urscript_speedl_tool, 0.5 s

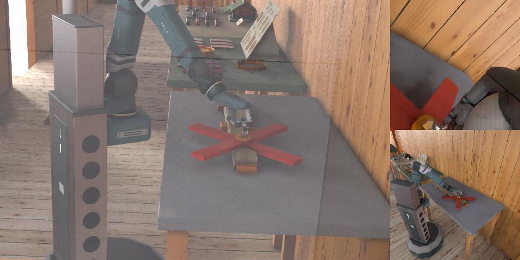R 179 612 1783, 25 95 -20, 74 -32 -59, 0, tips 21 44 80, 17 49 125, 6 44 74. Base. Camera 1509, 2 32 95, 100 -5 0

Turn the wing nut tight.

speedl(in_tool([-0.008, -0.018, -0.005, 0.00, -0.01, 0.02]), a=5)
rq_move(255)
set_thumb([0.000, 0.000, 0.000])
set_index([0.002, -0.008, -0.001])
set_middle([0.000, 0.000, 0.000])
set_base([0.000, 0.000, 0.000])
